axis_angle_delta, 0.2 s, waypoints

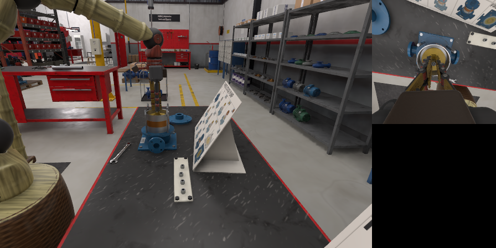R 530 275 177, 1 0 -100, 16 -99 0, 12. Camera 552 -614 435, 11 93 -36, 99 -12 1

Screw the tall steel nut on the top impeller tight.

position: 0.0 0.1 0.0; rotation: 0.02 0.00 -1.00 29.5; gripper: 0.9
